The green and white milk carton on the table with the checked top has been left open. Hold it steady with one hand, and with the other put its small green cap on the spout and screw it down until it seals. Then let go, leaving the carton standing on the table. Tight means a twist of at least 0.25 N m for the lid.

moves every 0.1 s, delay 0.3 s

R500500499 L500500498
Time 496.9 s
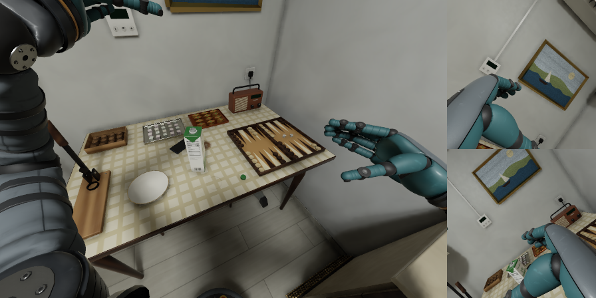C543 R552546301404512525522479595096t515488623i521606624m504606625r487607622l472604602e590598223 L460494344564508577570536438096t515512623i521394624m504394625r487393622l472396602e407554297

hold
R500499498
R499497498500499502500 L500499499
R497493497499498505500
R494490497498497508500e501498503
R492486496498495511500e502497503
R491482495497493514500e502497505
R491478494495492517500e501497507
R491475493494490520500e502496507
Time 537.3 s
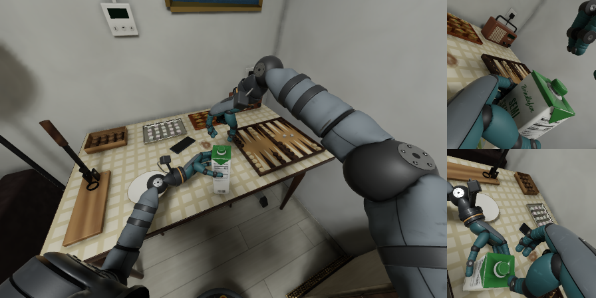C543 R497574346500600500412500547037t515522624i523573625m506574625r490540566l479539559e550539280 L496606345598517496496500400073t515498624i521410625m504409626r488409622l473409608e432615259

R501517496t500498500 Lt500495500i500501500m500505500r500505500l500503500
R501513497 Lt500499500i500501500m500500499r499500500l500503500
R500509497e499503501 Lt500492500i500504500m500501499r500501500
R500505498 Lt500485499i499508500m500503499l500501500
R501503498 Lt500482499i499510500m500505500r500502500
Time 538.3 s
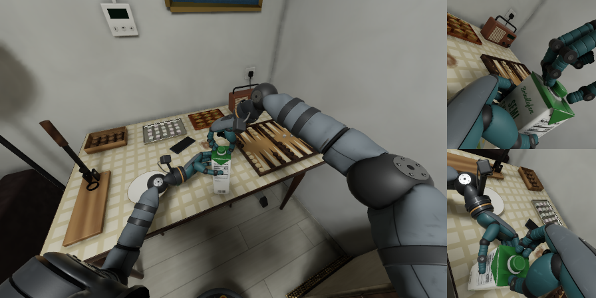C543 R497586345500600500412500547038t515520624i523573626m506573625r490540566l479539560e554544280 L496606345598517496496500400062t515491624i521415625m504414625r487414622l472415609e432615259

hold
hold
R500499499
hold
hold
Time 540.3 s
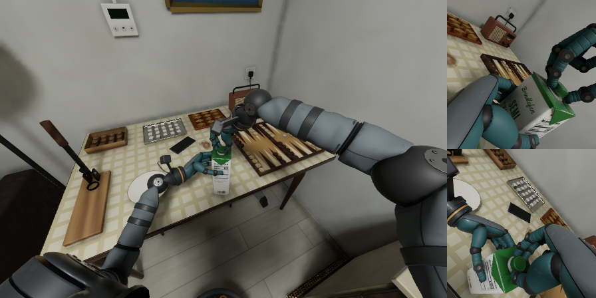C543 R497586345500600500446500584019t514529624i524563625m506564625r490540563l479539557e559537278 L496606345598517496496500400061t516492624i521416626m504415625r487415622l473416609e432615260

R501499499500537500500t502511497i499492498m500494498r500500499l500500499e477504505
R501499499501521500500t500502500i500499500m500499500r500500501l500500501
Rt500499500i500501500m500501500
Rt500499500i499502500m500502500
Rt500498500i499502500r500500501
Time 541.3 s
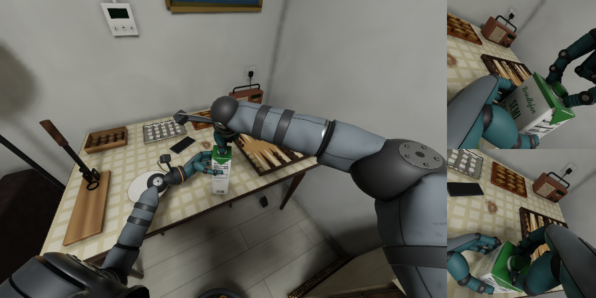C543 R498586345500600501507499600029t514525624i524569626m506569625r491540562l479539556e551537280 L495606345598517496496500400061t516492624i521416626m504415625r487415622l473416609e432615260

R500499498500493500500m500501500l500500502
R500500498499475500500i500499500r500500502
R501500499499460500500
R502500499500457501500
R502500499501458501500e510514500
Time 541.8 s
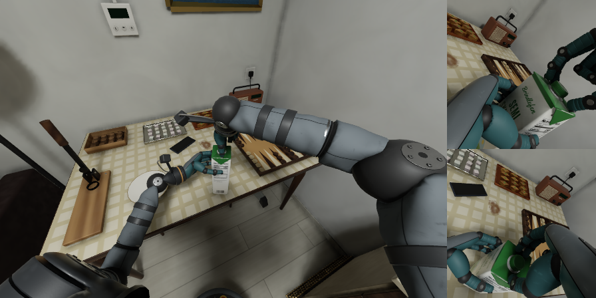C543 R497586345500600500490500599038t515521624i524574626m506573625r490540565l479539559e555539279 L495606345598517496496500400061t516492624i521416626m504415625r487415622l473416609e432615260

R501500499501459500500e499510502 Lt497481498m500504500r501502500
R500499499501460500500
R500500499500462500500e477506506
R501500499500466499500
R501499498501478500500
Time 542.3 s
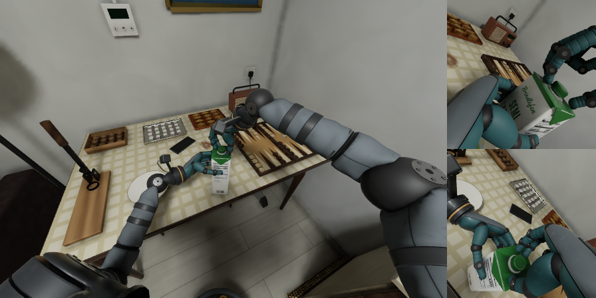C543 R497586345499600500422500563038t515521624i524574625m506573625r490540566l479539559e558547280 L495606345598517496496500400061t516492624i521416626m504415625r488415622l473416609e432615260

hold
R502499498501498500500
hold
hold
Rt500501500i500499500m500498500
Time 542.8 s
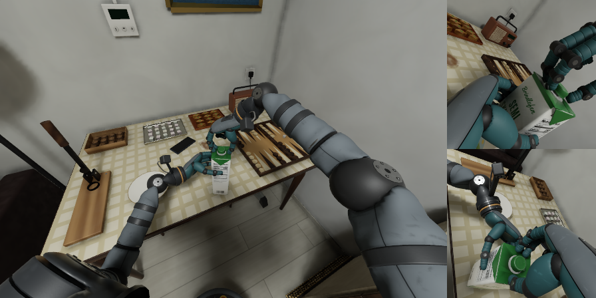C543 R497587345499600500406499533038t515521624i524574625m506574625r490540566l479539559e550548281 L495607345598517496496500400061t515492624i521416626m504415625r488415622l473415609e432615259

R501500499t500504500i500495500m500495500
Rm500495500
Rt500504500i500495500m500495500
Rt500503500i500495500m500495500
Rt500503500i500495500m500495500
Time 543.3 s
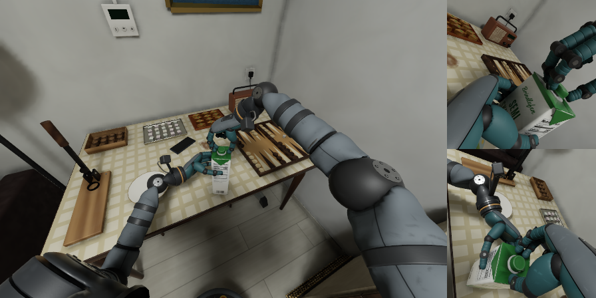C543 R497587345500600500406500533031t515524624i524570625m506569625r490540566l479539559e549548281 L495607345598517496496500400061t515492624i521416626m504415625r488415622l473415609e432615259

Rt500503500i500495500m500495500
Rt500503500i499500500m500500499
Rt500501500i499499500m500498499
Rt500509498i499495499m500495498r500501498l500500499
Rt501516495i499490497m500490497r500500497l500500497
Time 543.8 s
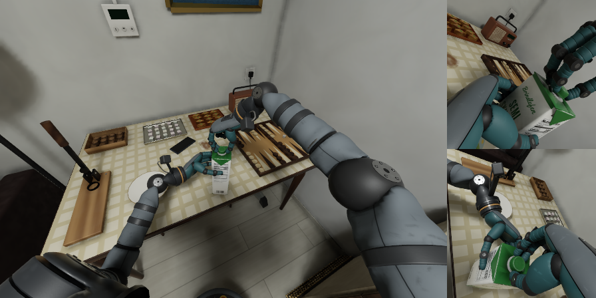C543 R497587345499600500406499533022t515527624i524565626m506564626r490540566l479539559e549548281 L495607345598517496496500400061t515492624i521416626m504415625r488415622l473415609e432615259

Rt502520494i499489497m500489496l501500497
Rr500500497
Rt502520494i498489497m499489496r500500497l501501498
Rl500500498
Rr500500497l500500498
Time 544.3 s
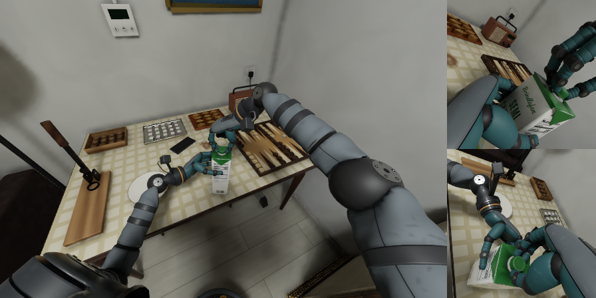C543 R497587345499600500406499533019t515529624i524563625m507563625r491540563l479539556e549548281 L495607345598517496496500400061t515492624i521416626m504415625r488415622l473415609e432615259

R501499498500501500500l500500498
R501499498500507500500r500500497l500501498e505496500
R501499498500514499500
R502499498500525500500
R502499498500534500500r499501499l500501499
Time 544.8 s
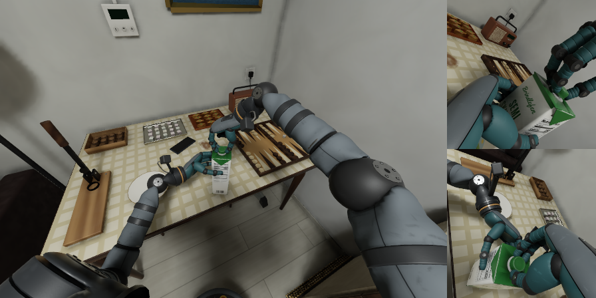C543 R497586345499600500407499537019t515529624i524563625m506563625r491540559l479540553e551547281 L495606345598517496496500400061t515492624i521416626m504415625r488415622l473415609e432615259

R501500497500538500500
R500500497500538500500
R500500498500539500500m500490496r500502499l500501499e495491499
R500500498500540501500e488502504
R500499499500532501500
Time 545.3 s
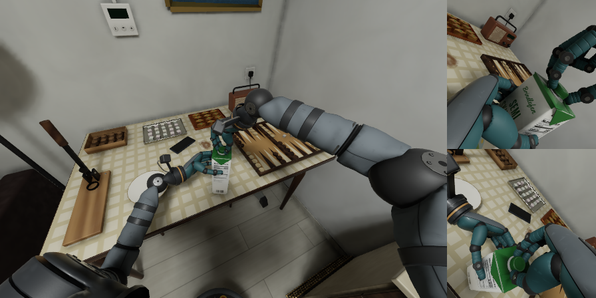C543 R497586345500600500444500583019t515529624i524563625m505563625r490541557l478541552e559538278 L495606345598517496496500400061t515492624i521416626m504415625r488415622l473415609e431615260

R501499499500516500500
Rt508520494i498491497m500488495r500501499 Lt499481499
R502499498500501500500
Rt510520494
hold
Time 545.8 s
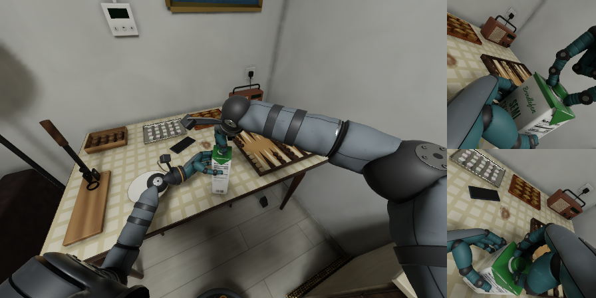C543 R497586345500600501485499599018t510529624i524562625m506564626r490542556l478542551e555537279 L496606345598517496496500400061t515492624i521416626m504415626r488415622l473415609e432615260

R501499499500510500500
R500500499500527500500t510520493e480504504
R500499498500530500500
R500499498500516500500t512521493
hold
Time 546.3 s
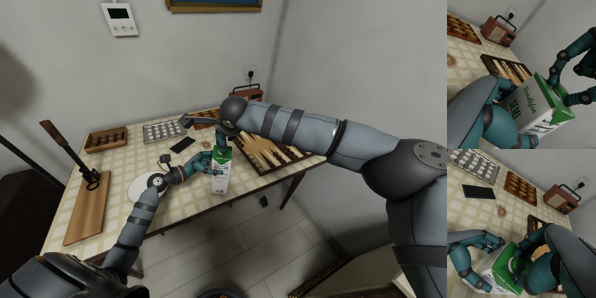C543 R497586345500600501503499600018t511529624i524561625m507564626r490543556l478542551e552538280 L495606345598517496495500400061t515492625i521416626m504415626r488415622l473415609e431615260

hold
R502499498500501500500t514521493m498487494
hold
Rt515521493
Rt508511498i499496499m500493498
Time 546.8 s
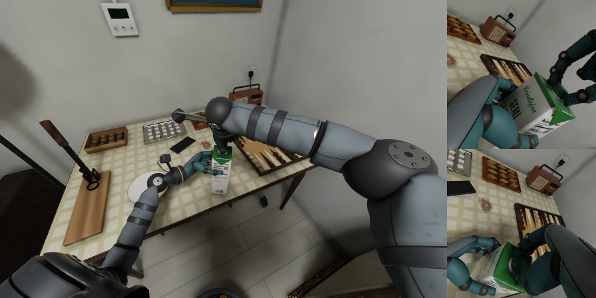C543 R497586345500600501517499599018t510529623i524561625m507564626r490543556l478542551e549538280 L496606345598517495495500400061t515492625i521416626m504415626r488415622l473415609e432615260

Rt499500500i500499500m501500500 Lt500481498r499502500
Rt499499500i500501500m501501500
Rt500499500i500502500m501502500
Rt501498500i500502500m500502500
Rt500498500i500503500m500502500
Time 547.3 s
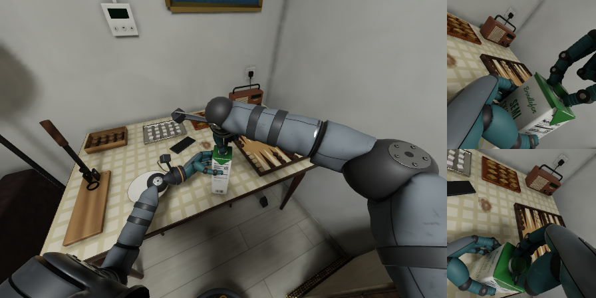C543 R498586345500600501517499599021t509528624i524562625m506566626r490543556l478542551e549538280 L496606345598517495495500400061t515492624i521416626m504415626r488415622l473415609e432615260

Rt502492500i500510500m500507499r500499504l501498502
Rt503487500i499517499m500512499l500499502
Rt504484500i499519499m500515499r500498507l500499504
Rt503489500i499511500l500499503
Rm500505500r500500503l501498504
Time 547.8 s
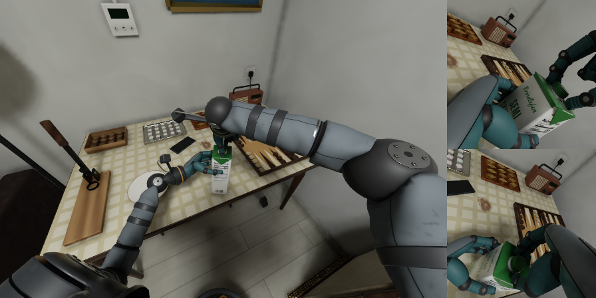C543 R498586345500600501518499598039t512520624i524574625m507574625r490542559l478541552e549538280 L495606346598517496496500400061t516492624i521416626m504415626r487415622l473415609e432615260

Rr500500502l501498503
Rr500500502l500499504
Rl500500502
Rr500500502
Rl500500501
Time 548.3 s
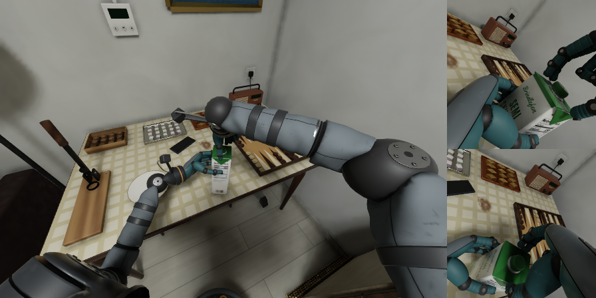C543 R498586345500600501518499598061t515509624i523585625m507584625r490541564l479539558e549538280 L495606346598517496496500400061t516492624i521416626m504415626r487415622l473415609e432615260

R500496498 Lt499491500i500505500m500502500r500501500
R500489498 Lt499500500i500501500m500501500r500500501
R502479495 Lt500501500i500499500m500499500r500499500l500499500
R504471491 Lt500501500i500498500m500498500r500498500l500498500
R506469486 Li500497500m500497500r500497499l500497500
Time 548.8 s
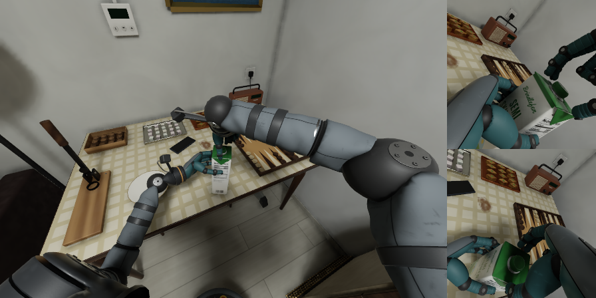C543 R497584345500600501518499598061t515509624i523585625m507584625r490541566l478539560e549537280 L495606345598517496496500400063t516493624i521416626m504415626r487415622l473415609e432615260

R507471481 Lt500501500i500497500m500497500r500497500l500497500
R508473477 Lt500507500i500492500m500492500r500492500l500495499
R509476474e514480489 Lt499513500i500487500m500487500r500487500l500488495
R509482475e513479488 L496499499t499516498i499487500m500484500r500484499l500488494
R507487479499500500500e510486491 L488498499t500510498
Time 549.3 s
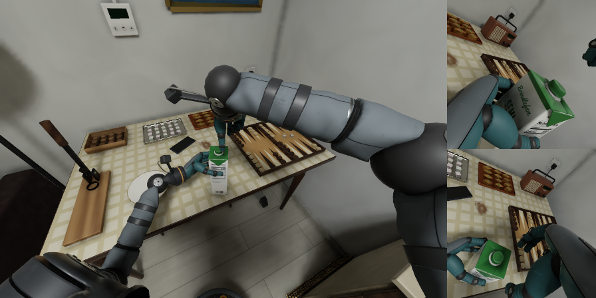C543 R500568337500600501518499598061t515509624i523585625m507584625r490541566l478539560e554528276 L496606345598517496496500400073t516498624i522410626m504410626r487410622l472410609e432615259

R504492486 L478498499t500504499i500495498r500494500l499494497
R502497494 L468498500l499494497
L463496500
L463494500
L463492499
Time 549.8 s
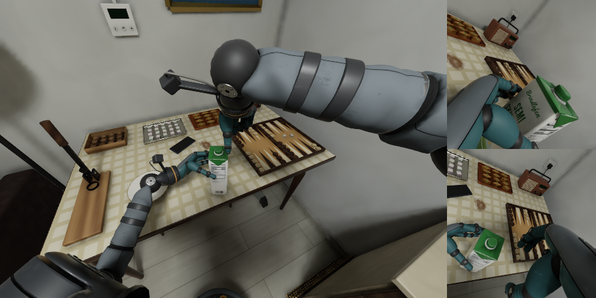C543 R503562328500600500518500598061t515509624i523585625m507584625r490541566l478539560e558522272 L486606346598517496496500400096t515513623i521398625m504394626r487393622l472398604e427613259

L463490499
L468489500
L477490500
L486493499
hold
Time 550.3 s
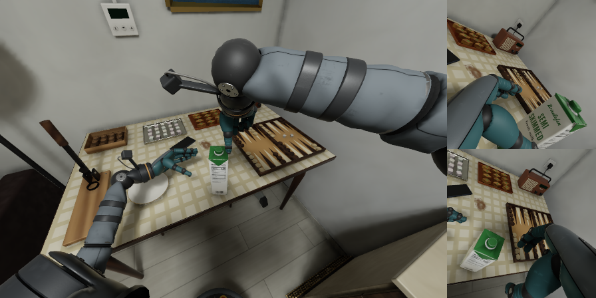C543 R503562328500600500518500598061t515509624i523585625m507584625r490541566l478539560e559522272 L466602347598517496496500400096t515513623i521399626m504394626r487393622l472396602e420609259

hold
hold
hold
hold
hold
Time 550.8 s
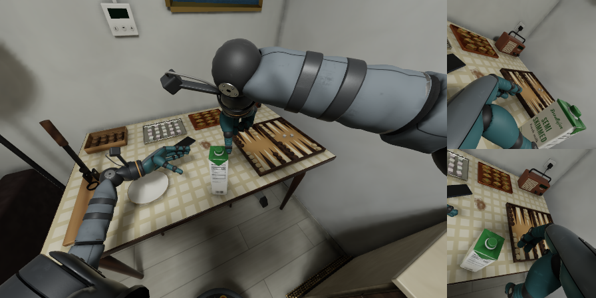C543 R503562328500600500518500598061t515509624i523585625m507584625r490541566l478539560e559522272 L462600347598517496496500400096t515513623i521399626m504394626r487393622l472396602e418608259

hold
hold
hold
hold
hold
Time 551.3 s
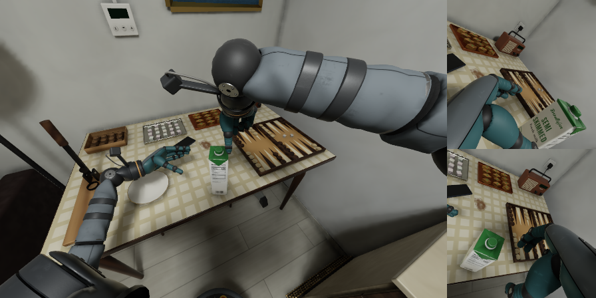C543 R503562328500600500518500598061t515509624i523585625m507584625r490541566l478539560e559522272 L462600347598517496496500400096t515513623i521399626m504394626r487393622l472396602e418608259

hold
hold
hold
hold
hold
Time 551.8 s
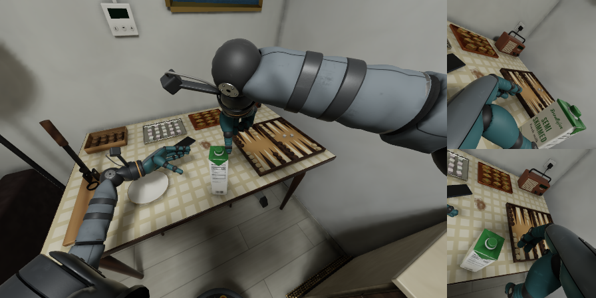C543 R503562328500600500518500598061t515509624i523585625m507584625r490541566l478539560e559522272 L462600347598517496496500400096t515513623i521399626m504394626r487393622l472396602e418608259

hold
hold
hold
hold
hold
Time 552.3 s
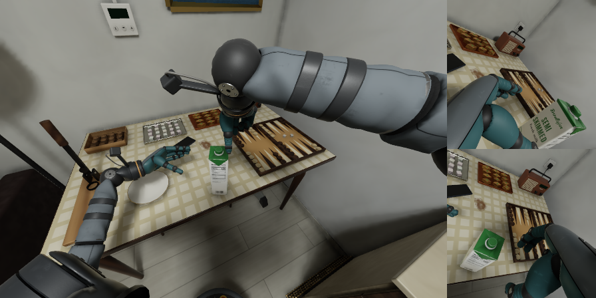C543 R503562328500600500518500598061t515509624i523585625m507584625r490541566l478539560e559522272 L462600347598517496496500400096t515513623i521399626m504394626r487393622l472396602e418608259

done
